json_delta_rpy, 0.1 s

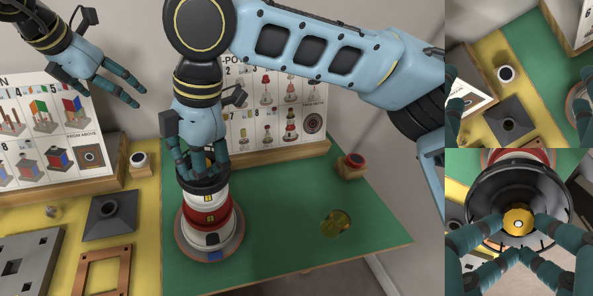R 345 40 1048, -10 12 -99, -77 -63 0, 24, tips 19 -20 130, 19 20 130, -19 6 129, -19 -6 129. L 532 227 1083, 40 -15 -91, -36 -93 0, 112, tips 18 64 131, 19 -64 131, -19 -64 131, -19 64 131. Base. Camera 133 -1 1330, 67 -2 -74, -3 -100 0

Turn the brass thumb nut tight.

{"right": {"position": {"x": 3.5, "y": 0.7, "z": -0.2}, "rotation": {"roll": 0.0, "pitch": 0.1, "yaw": -12.4}, "grip": 0.09}}
